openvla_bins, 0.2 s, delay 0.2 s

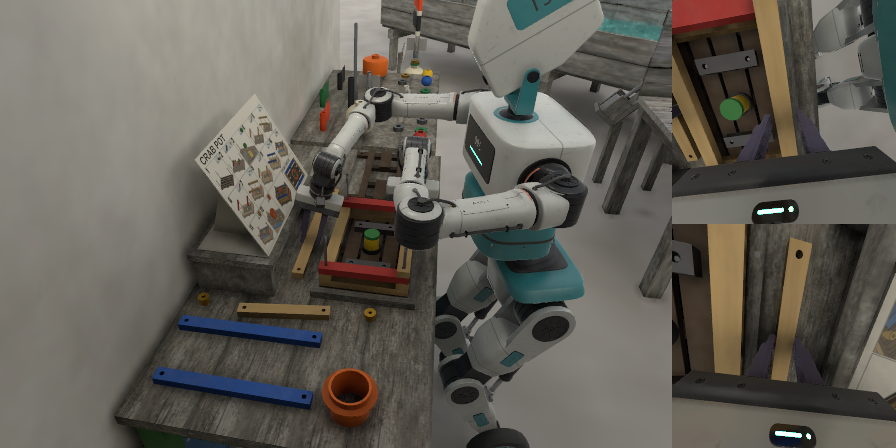R -75 46 1437, -20 78 60, -96 -27 3, 33. L 195 30 1319, 1 81 58, 98 11 -16, 46. Base. Camera 900, -1 -81 -58

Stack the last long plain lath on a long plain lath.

138 95 100 128 128 128 34 121 122 89 128 121 124 92 128 128 128
